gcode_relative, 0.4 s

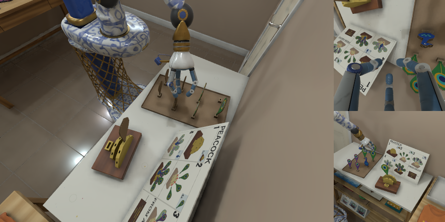R 574 -231 206, 33 -47 -82, 42 85 -32, 38, tips 0 -27 147, 23 13 146, -24 14 147. Base. Camera 687 -589 669, -22 47 -85, 87 48 4

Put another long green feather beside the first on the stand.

G91 G1 X41.3 Y69.8 Z-25.9 A-8.4 B7.5 C-3.9 S38.0
